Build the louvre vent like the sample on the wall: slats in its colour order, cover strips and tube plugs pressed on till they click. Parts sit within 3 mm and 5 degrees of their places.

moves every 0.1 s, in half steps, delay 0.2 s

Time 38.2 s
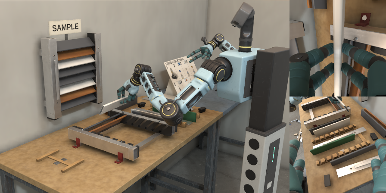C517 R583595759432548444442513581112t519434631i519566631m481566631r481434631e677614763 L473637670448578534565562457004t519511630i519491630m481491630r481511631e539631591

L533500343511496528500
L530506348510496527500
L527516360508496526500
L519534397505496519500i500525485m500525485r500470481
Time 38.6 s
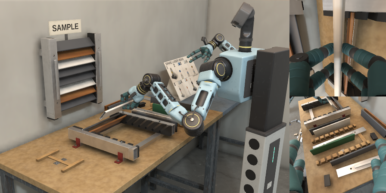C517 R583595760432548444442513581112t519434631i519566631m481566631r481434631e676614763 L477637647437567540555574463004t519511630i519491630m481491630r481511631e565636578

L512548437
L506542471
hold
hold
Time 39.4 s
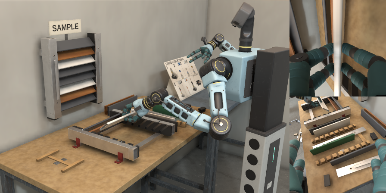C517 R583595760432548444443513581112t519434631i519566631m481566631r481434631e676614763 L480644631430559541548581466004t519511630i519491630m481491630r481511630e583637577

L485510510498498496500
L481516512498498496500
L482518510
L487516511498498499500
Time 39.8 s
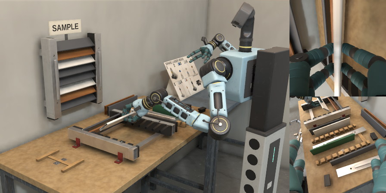C517 R583595760432548444443513581112t519434631i519566631m481566631r481434631e676614763 L478645632430560540549580466004t519511630i519491630m481491630r481511630e581637578

L489514510
L494510510500500500500
L497508510501502498500
L495510509504506498500
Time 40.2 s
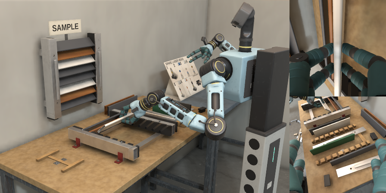C517 R583595760432548444443513581112t519434631i519566631m481566631r481434631e676614763 L476648634431561539550579465004t519511630i519491630m481491630r481511630e578638579

L490512506507508497500
L484518507507508497500
L478524510
L472532516
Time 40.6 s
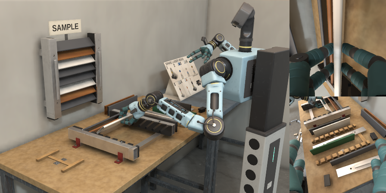C517 R583595760432548444443513581112t519434631i519566631m481566631r481434631e676614763 L475650635433561542550579466004t519511630i519491630m481491630r481511630e576638579

L467540520
L467540520
L470536519
L475528515
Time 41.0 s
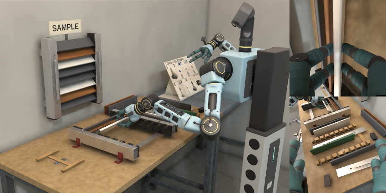C517 R583595760432548444443513581112t519434631i519566631m481566631r481434631e676614763 L470655638434561544551579466004t519511630i519491630m481491630r481511630e572639581

L481522512
hold
L495506504
Li500525486r500469480
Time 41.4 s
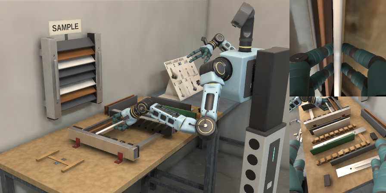C517 R583595760432548444443513581112t519434631i519566631m481566631r481434631e676614763 L466660641434561544551579466004t519511630i519491630m481491630r481511630e569640583

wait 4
Lt500486493i500519490m500519490r500476486
Lt500495498i500507497m500507497r500491496
Lt500501500i500499500m500499500r500501500
Lt500503500i500497500m500497500r500503500
Lt500504500i500496500m500496500r500504500
hold
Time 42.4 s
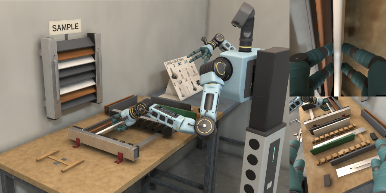C517 R583595760432548444443513581112t519434631i519566631m481566631r481434631e676614763 L465661641434561544551579466008t519514630i519489630m481489630r481514631e569640583

hold
Lt500499500
L505496496t500501500i500496500m500497500r500502500
L517480487t500501501i500496501m500496501
L534462478t500502501i500496501
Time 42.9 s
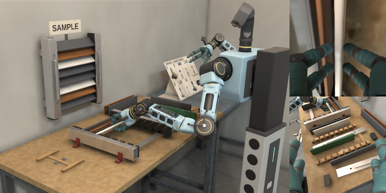C517 R583595760432548444443513581112t519434631i519566631m481566631r481434631e676614763 L465661641434561544551579466014t519516630i519486630m481486630r481517631e569640583

L551442470m500497501
L565430473498504499500t500501500
L570428507493514500500i500499500
L572434547487524502500
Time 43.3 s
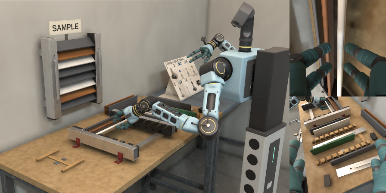C517 R583595760432548444443513581112t519434631i519566631m481566631r481434631e676614763 L471653637434561544550579466019t519518631i519482631m481482631r481518631e574639579

L567446587482534503500
L564456608479540504500
L563462621479542504500
L562464626479544504500
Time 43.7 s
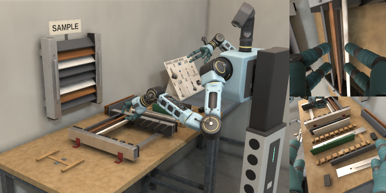C517 R583595760432548444443513581112t519434631i519566631m481566631r481434631e676614763 L482644647440564548543576452020t519518631i519482631m481482631r481518631e571636576

L561466627479544504500
L560468629477544503500
L560472629477544503500
L560476629477544503500
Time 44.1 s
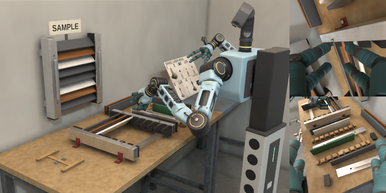C517 R583595760432548444443513581112t519434631i519566631m481566631r481434631e676614763 L492639668450569553528571435020t519518631i519482631m481482631r481518631e555632579

L560482626477544503500e378460579
L558486625477544503500e396472601
L558490625477544503500e416490622
L559492628476544505500e436502639
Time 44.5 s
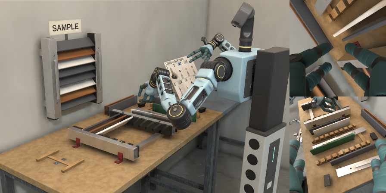C517 R583595760432548444443513581112t519434631i519566631m481566631r481434631e676613763 L501636688461575554511562422020t519518631i519482631m481482631r481518631e536627590

L561498632476546505500
L563502633478546506500
L563506633479546504500
L563510633479546504500
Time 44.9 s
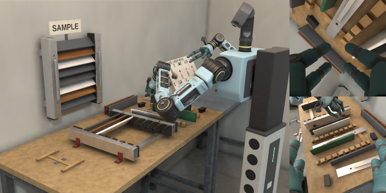C517 R583595760432548444443513581112t519434631i519566631m481566631r481434631e677613763 L511636708472581552491552415020t519518631i519482631m481482631r481518631e527627612

L561514632479544504500
L561516632478544506500
L561518632478544506500
L560516629478544506500
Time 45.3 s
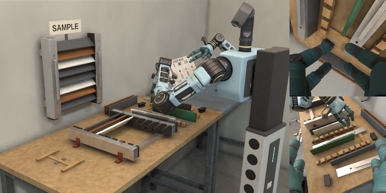C517 R583595760432548444443513581112t519434631i519566631m481566631r481434631e677613763 L520639729483586547470541414020t519518631i519482631m481482631r481518631e527625635

L554516616481540505500
L547512598484534504500
L532508563
hold
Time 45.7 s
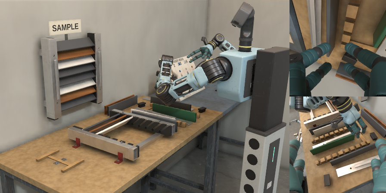C517 R584595760432548444443513581112t519434631i519566631m481566631r481434631e677613763 L529642748490591540450530419020t519518631i519482631m481482631r481518631e531619654

hold
L502498501500502500500
hold
hold
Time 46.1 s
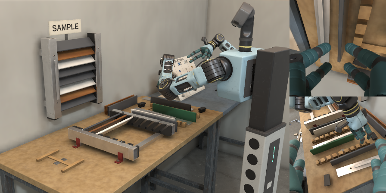C517 R584595760432548444443513581112t519434631i519566631m481566631r481434631e677613763 L531642752492592538446528420020t519518631i519482631m481482631r481518631e533617659

hold
hold
hold
L499500495
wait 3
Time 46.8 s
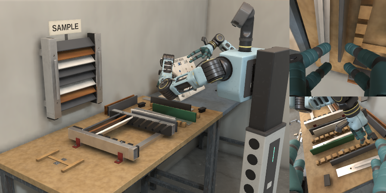C517 R584595760432548444443513581112t519434631i519566631m481566631r481434631e677613763 L531642752492592538446528421020t519518631i519482631m481482631r481518631e533617659

hold
L498516503
L496534511
L495556520
L496568526
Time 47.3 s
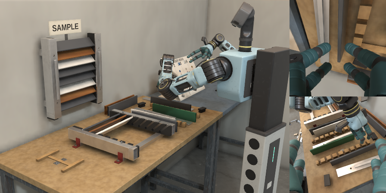C517 R584595760432548444443513581112t519434631i519566631m481566631r481434631e677613763 L531644753492592538446528420020t519518631i519482631m481482631r481518631e534618659

L497570521502502501500
L498564515
L499556506
L499548502
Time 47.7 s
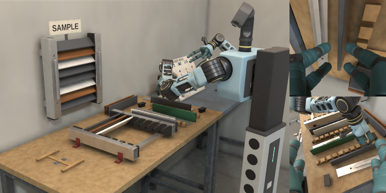C517 R584595760432548444443513581112t519434631i519566631m481566631r481434631e677613763 L530654757492592538446528421020t519518631i519482631m481482631r481518631e536620661

L499540497
L499534497
hold
hold
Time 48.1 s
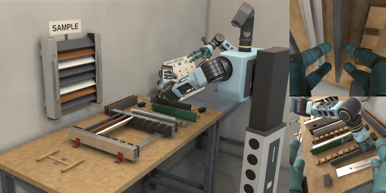C517 R584595760432548444443513581112t519434631i519566631m481566631r481434631e677613763 L530662757492592538445528421020t519518631i519482631m481482631r481518631e538622660

hold
Lt500496500i500505500m500505500r500496500
L499500497
Lt500496500m500505500r500496500
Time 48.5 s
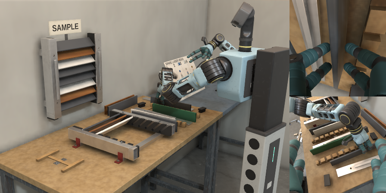C517 R584595760432548444443513581112t519434631i519566631m481566631r481434631e677613763 L530664757492592538445528421020t519518631i519482631m481482631r481518631e538622660

Lt500496500i500505500m500505500r500496500
Lt500496500i500505500m500505500r500496500
Lt500501500m500501500r500496500
Li500505500r500496500
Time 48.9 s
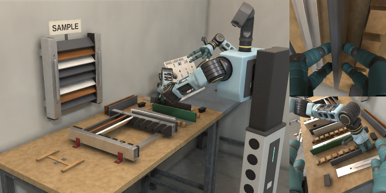C517 R584595760432548444443513581112t519434631i519566631m481566631r481434631e677613763 L530664757492592538445528421010t519514631i519488631m481487631r481513631e538622660

Lt500496498i500505498m500507497r500495498
Lt500487495i500517491m500519491r500484492
Lt500480491i500527484m500529484r500473485
Lt500479490i500529482m500530482r500470482
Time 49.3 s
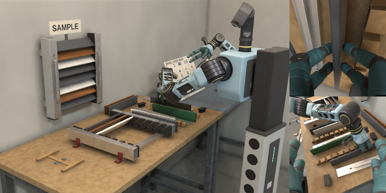C517 R584595760432548444443513581112t519434631i519566631m481566631r481434631e677613763 L530664757492592538445528421007t519513631i519490631m481488631r481511631e538622660

Li500528482
Lr500471482
hold
hold
L494474487
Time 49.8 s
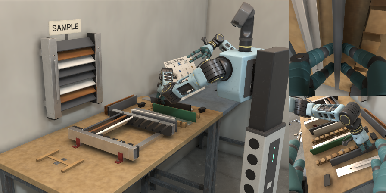C517 R584595760432548444443513581112t519434631i519566631m481566631r481434631e677613763 L530664758492592538445528421004t519511630i519491630m481490630r481510631e538622660

L487448476
L474416461
L465394449
L458382438501498498500
L450382428503494499500
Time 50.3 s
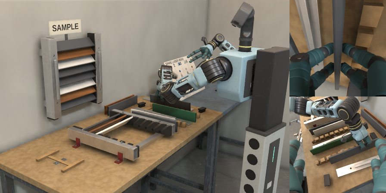C517 R584595760432548444443513581112t519434631i519566631m481566631r481434631e677613763 L528656754492592539445528421004t519511630i519491630m481490630r481510631e534621657

L440406413506484501500
L429436397510472503500
L420466387514462504500
L415484382516456505500
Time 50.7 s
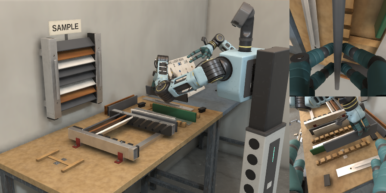C517 R584595760432548444443513581112t519434631i519566631m481566631r481434631e677613763 L519639743490591540449530419004t519511630i519491630m481490630r481510631e527619648

L414494379518454506500
L414496379519452507500
L417498378520452505500
L419498377519452507500
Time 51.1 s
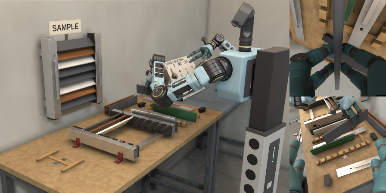C517 R583595760432548444443513581112t519434631i519566631m481566631r481434631e677613763 L506636725478587545468537413004t519511630i519491630m481490630r481510631e523622629

L425498376518454506500
L430498372518452506500
L437498367519452507500
L445498362519452507500
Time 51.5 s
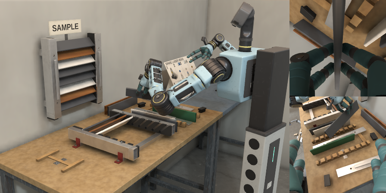C517 R583595760432548444443513581112t519434631i519566631m481566631r481434631e677613763 L493636706463581546489546412004t519511630i519492630m481490630r481510631e524622609

L455498361519454507500
L463496359518456506500e553468380
L474496361518456506500e573496397
L480496358518456506500
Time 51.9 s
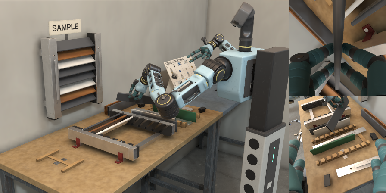C517 R583595760432548444442513581112t519434631i519566631m481566631r481434631e677613763 L483636685449574544510555417004t519511630i519492630m481490630r481510631e530616587

L485498354518456506500
L489500347516456505500
L494500343516456505500
L498500343513456505500
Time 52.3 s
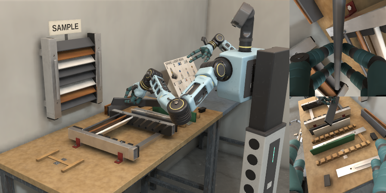C517 R583595760432548444443513581112t519434631i519566631m481566631r481434631e676614763 L479636664438568539526564428004t519511630i519492630m481490630r481510631e546622575

L500502344513456505500
L502502345514456504500
L503502346516456505500
L504504349516456505500e613514502
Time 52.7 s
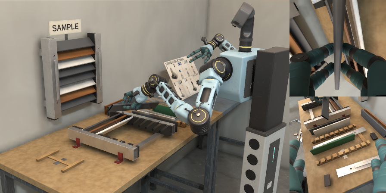C517 R583595760432548444443513581112t519434631i519566631m481566631r481434631e676614763 L478635640429564529539571441004t519511630i519492630m481490630r481510631e567629570

L504510356516458505500
L502520371514464504500
L502538406511474502500
L502550445
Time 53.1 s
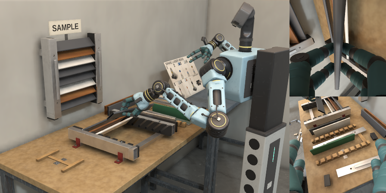C517 R583595760432548444442513581112t519434631i519566631m481566631r481434631e676613763 L478636617422560518548576457004t519511630i519492630m481490630r481510631e584631571

L503542476i500527483
L503526490500496500500
L504510498
hold
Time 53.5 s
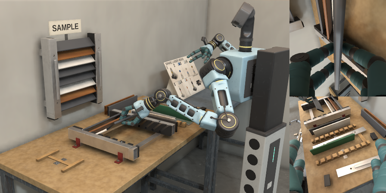C517 R583595760432548444443513581112t519434631i519566631m481566631r481434631e676613763 L478642608420559514551578464004t519511630i519492630m481490630r481510631e590632573

hold
hold
hold
hold
hold
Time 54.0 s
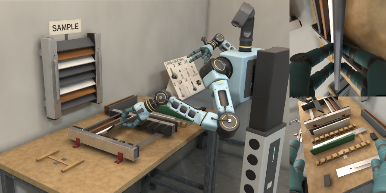C517 R583595760432548444443513581112t519434631i519566631m481566631r481434631e676613763 L478643608420559513551578464004t519511630i519492630m481490630r481510631e590632573

L503500499
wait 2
L497506505500500496500
L491512511500500493500
L485516514
L485518514
L487516513
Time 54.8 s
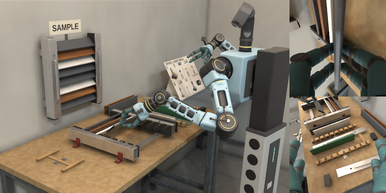C517 R583595760432548444443513581112t519434631i519566631m481566631r481434631e676613763 L477645609422561512553576464004t519511630i519492630m481490630r481510631e588633573

L491514511
L494512510501500498500
L494510510502502497500
L490512508504504498500
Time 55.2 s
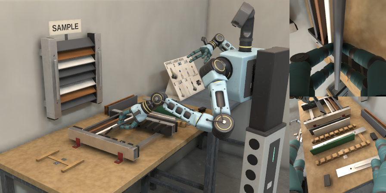C517 R583595760432548444443513581112t519434631i519566631m481566631r481434631e676613763 L475647611422561512554576464004t519511630i519492630m481490630r481510631e585634574

L487514506507506497500
L484518507507506497500
L480522509
L474532517
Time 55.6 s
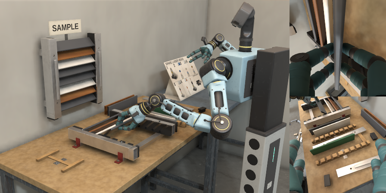C517 R583595759432548444443513581112t519434631i519566631m481566631r481434631e676613763 L473650612423562516554576464004t519511630i519492630m481490630r481510631e583634574

L466540522501502498500
L465542523
L467538520
L474532517
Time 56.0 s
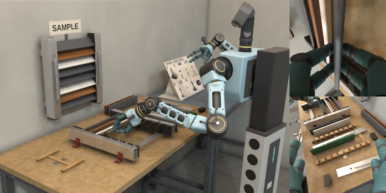C517 R583595760432548444443513581112t519434631i519566631m481566631r481434631e676613763 L468656615424563517555576464004t519511630i519492630m481490630r481510631e578636576

L480526514
hold
hold
hold
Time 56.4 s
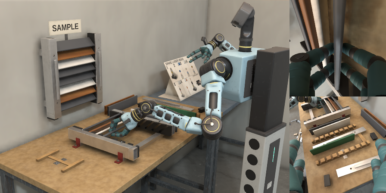C517 R583595760432548444443513581112t519434631i519566631m481566631r481434631e676613763 L464661618424563517555576464004t519511630i519492630m481490630r481510631e575637578

hold
L501500498t500484492i500521489m500522488r500477487
Lt500495498i500507497m500508497r500492497
Lt500501500i500499500m500499500r500501500
Lt500503500i500497500m500497500r500503500
Lt500505500i500495500m500495500r500505500
L500500500t500506500i500492500m500493500r500507500
Lt500504500r500505500
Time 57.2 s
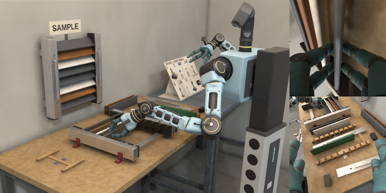C517 R583595760432548444443513581112t519434631i519566631m481566631r481434631e676613763 L464661618424563517555576464009t519514630i519489631m481488631r481513631e574638578

hold
L504496498
L516480489
L532462477t500496501i500504500m500504500r500496500
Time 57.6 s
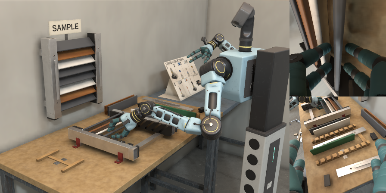C517 R583595760432548444443513581112t519434631i519566631m481566631r481434631e676613763 L463661618424563517555576464021t519519630i519482631m481482631r481518631e574638578

L550440471500502500500
L558426474498504499500
L545430506490516497500t500495498i500508497m500509497r500492497
L525440548485526494500t500499500i500501500m500501500r500499500
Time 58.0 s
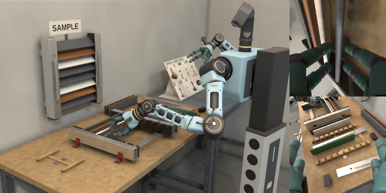C517 R583595760432548444443513581112t519434631i519566631m481566631r481434631e676613763 L468655615425563518555575464015t519515631i519484631m481484631r481515631e579635575

L504456584480536490500
L490468603479540488500
L485474612478542487500r500502501e375454491
L484476614478542487500
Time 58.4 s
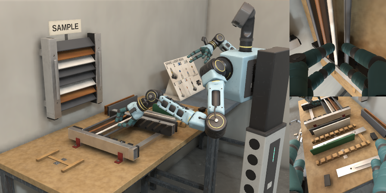C517 R583595760432548444443513581112t519434631i519566631m481566631r481434631e676613763 L472646623429567523551570451011t519514631i519487630m481487630r481513630e571630571

L484476614477544488500
L485476612477544488500
L488478609477544488500
L494478604478542487500
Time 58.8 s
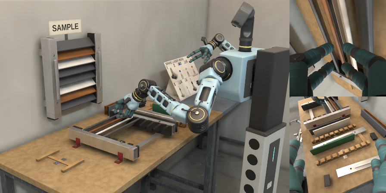C517 R583595759432548444443513581112t519434631i519566631m481566631r481434631e676613763 L469643641440575529542560432012t519514631i519486631m481486631r481514631e550622572

L501482596478542487500
L508482588478544487500
L513486575478542487500e418386540
L518486564478542487500e438436549
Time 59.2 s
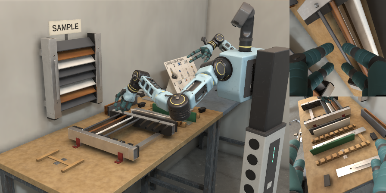C517 R583595760432548444443513581112t519434631i519566631m481566631r481434631e677613763 L469640658453583531528547417012t519514631i519486631m481486631r481514631e532607577

L524488554478540487500e455496559
L532490552478542487500
L543494549477544488500
L551494547477544488500
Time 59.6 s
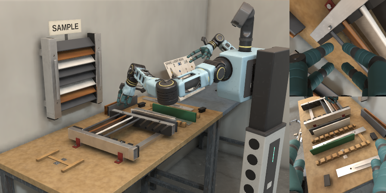C517 R583595760432548444443513581112t519434631i519566631m481566631r481434631e677613763 L472639668466589529512534407012t519514631i519486631m481486631r481514631e524601585

L561496539477544488500e480524558
L568498531478544487500e483514548
L573502522478542487500
L577504516478542487500
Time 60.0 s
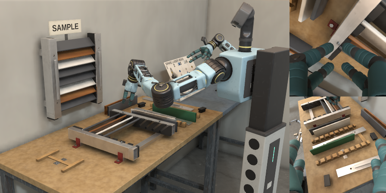C517 R583595760432548444443513581112t519434631i519566631m481566631r481434631e677613763 L480638675478595524490522403012t519514631i519486631m481486631r481514631e520605594

L579506512478542487500
L580506510475542487500
L580506510475542487500
L580506510478542487500e488500535
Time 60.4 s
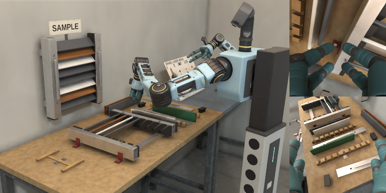C517 R583595760432548444443513581112t519434631i519566631m481566631r481434631e677613763 L492639678489598515469511405012t519514631i519486631m481486631r481514631e519607600

L574506509479538488500e486488531
L563504507483532490500e486482527
L543502502488522493500e490488520
L523500500e495494513
